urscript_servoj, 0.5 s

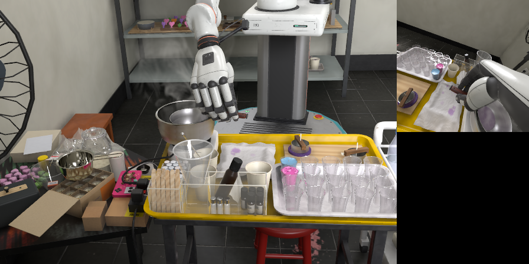R joints 15 45 105 86 31 -110, 685 -17 159, -3 30 -95, 99 12 1, 12, tips 22 51 176, 29 86 178, 6 84 177, -17 82 172, -38 84 155. Torso joints 418. Base. Camera 1780 273 661, -84 -31 -44, -32 95 -5
servoj([0.2564, 0.7838, 1.8286, 1.4950, 0.5426, -1.9170])
rq_move(232)
set_thumb([0.022, 0.051, 0.176])
set_index([0.029, 0.086, 0.178])
set_middle([0.006, 0.084, 0.177])
set_ring([-0.017, 0.082, 0.172])
set_little([-0.038, 0.084, 0.155])
set_torso([0.418])
set_base([0.000, 0.000, 0.0000])

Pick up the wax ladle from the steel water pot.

servoj([0.2317, 0.8123, 1.6834, 0.9580, 0.5541, -1.3299])
rq_move(255)
set_thumb([0.024, 0.083, 0.163])
set_index([0.029, 0.064, 0.170])
set_middle([0.007, 0.076, 0.174])
set_ring([-0.017, 0.078, 0.171])
set_little([-0.039, 0.083, 0.154])
set_base([0.000, 0.000, -0.0001])
